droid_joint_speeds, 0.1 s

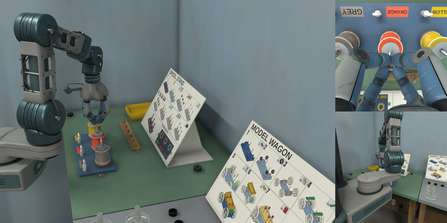R joints 16 -80 -2 127 0 54 4, 345 217 949, 1 2 -100, 49 87 2, 9, tips 0 -14 156, 14 0 156, 0 14 156, -15 0 156. Torso joints 570. Base. Camera 579 -1131 1544, 3 92 -39, 100 -4 0

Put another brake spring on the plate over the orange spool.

[0.00, 0.00, 0.01, 0.01, 0.00, -0.02, 0.00, 1.00, 0.000, -0.011, 0.006, 0.000, 0.000, 0.000, 0.000, 0.012, 0.005, 0.000, 0.000, 0.000, 0.000, 0.000, 0.000, 0.00]
